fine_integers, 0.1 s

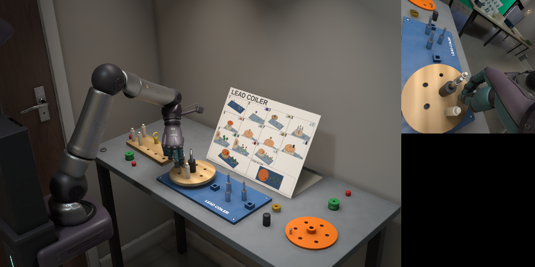R 472 -34 881, -1 -1 -100, -64 -77 1, 2, tips 18 39 124, 23 51 123, 6 60 125, -10 43 56, -22 42 51. Base. Camera -463 -1225 1733, 59 68 -44, 74 -68 -5
47224,-3363,88082,29414,-10694,-35,167,1790,3880,12355,2259,5076,12327,645,6017,12501,-1036,4312,5599,-2199,4182,5085,0,0,0

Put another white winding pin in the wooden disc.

47172,-3207,88108,29013,-11710,-57,0,1583,5209,11877,2220,4909,12262,537,4878,12090,-1072,4267,5555,-2159,4178,5080,1,-1,0
